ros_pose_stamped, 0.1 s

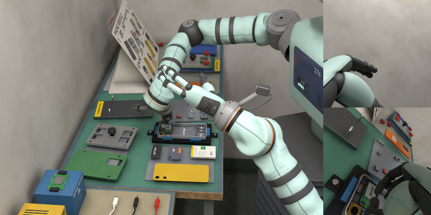R 441 -282 38, 0 0 -100, -49 -87 0, 1, tips 15 29 89, 16 50 90, 6 36 58. L 483 128 452, 16 -97 17, -89 -22 -39, 81, tips 13 10 103, 18 -89 104, 3 -89 105. Base. Camera 684 901 872, -16 -83 -53, -98 22 -4
right_pose: {position: {x: 0.4412, y: -0.2816, z: 0.0382}, orientation: {x: -0.967, y: 0.255, z: 0.001, w: 0.000}}
right_gripper: {position: 0.0010}
right_thumb: {thumb_x: 0.0148, thumb_y: 0.0292, thumb_z: 0.0886}
right_index: {index_x: 0.0161, index_y: 0.0497, index_z: 0.0902}
right_middle: {middle_x: 0.0056, middle_y: 0.0359, middle_z: 0.0576}
left_pose: {position: {x: 0.4827, y: 0.1280, z: 0.4520}, orientation: {x: 0.395, y: -0.507, z: 0.672, w: 0.367}}
left_gripper: {position: 0.0806}
left_thumb: {thumb_x: 0.0127, thumb_y: 0.0103, thumb_z: 0.1033}
left_index: {index_x: 0.0178, index_y: -0.0890, index_z: 0.1043}
left_middle: {middle_x: 0.0034, middle_y: -0.0895, middle_z: 0.1053}
base: {forward: 0.0000, left: 0.0000, turn_left: 0.000}

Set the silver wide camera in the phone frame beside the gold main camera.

right_pose: {position: {x: 0.4221, y: -0.3055, z: 0.0379}, orientation: {x: -0.917, y: 0.400, z: 0.002, w: 0.000}}
right_gripper: {position: 0.0147}
right_thumb: {thumb_x: 0.0138, thumb_y: 0.0201, thumb_z: 0.0902}
right_index: {index_x: 0.0143, index_y: 0.0586, index_z: 0.0919}
right_middle: {middle_x: 0.0056, middle_y: 0.0366, middle_z: 0.0615}
left_pose: {position: {x: 0.4824, y: 0.1277, z: 0.4520}, orientation: {x: 0.396, y: -0.507, z: 0.672, w: 0.367}}
base: {forward: -0.0002, left: -0.0001, turn_left: 0.000}
